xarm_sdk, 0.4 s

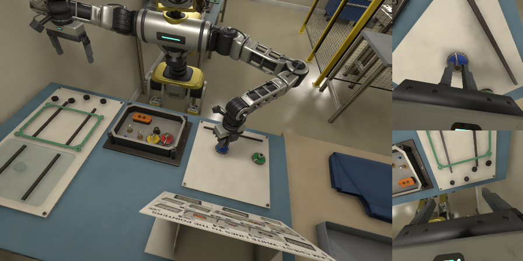R 282 -319 258, 0 -5 -100, -5 -100 5, 110. L 382 296 38, 0 0 -100, -57 82 0, 22. Base. Camera 873 196 692, -63 -3 -77, -17 98 11
right.set_servo_cartesian([281.6, -319.0, 257.6, 177.3, 0.0, -2.8])
right.set_gripper_position(850)
left.set_servo_cartesian([382.2, 295.9, 38.0, -179.9, -0.1, -145.1])
left.set_gripper_position(166)
base.move(0.0, 0.0, 0.0)

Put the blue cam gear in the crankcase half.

right.set_servo_cartesian([281.5, -319.1, 257.4, 177.3, 0.0, -2.8])
left.set_servo_cartesian([382.2, 295.7, 47.9, -179.9, -0.1, -145.1])
left.set_gripper_position(109)
base.move(0.0, -0.1, 0.0)
